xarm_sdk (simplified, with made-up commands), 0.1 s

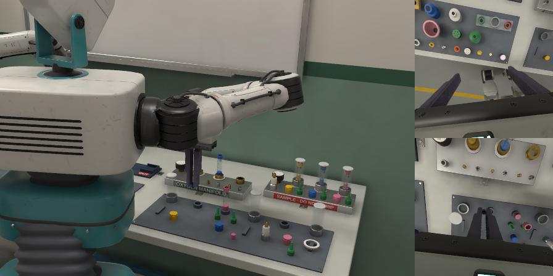R 429 -233 839, 0 0 -100, -31 -95 0, 11. L 366 142 1008, 0 0 -100, 0 -100 0, 128. Base. Camera -821 -373 1435, 94 8 -34, 9 -100 3
right.set_servo_cartesian([429.0, -232.6, 839.1, -180.0, 0.0, -17.8])
right.set_gripper_position(71)
left.set_servo_cartesian([366.1, 141.6, 1007.5, 180.0, 0.0, 0.0])
left.set_gripper_position(850)
base.move(0.0, 0.0, 0.0)

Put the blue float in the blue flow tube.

right.set_servo_cartesian([467.8, -251.2, 862.1, -180.1, 0.0, -17.7])
right.set_gripper_position(53)
left.set_servo_cartesian([366.2, 141.5, 1007.8, 180.0, 0.0, 0.0])
base.move(-0.1, 0.0, 0.0)
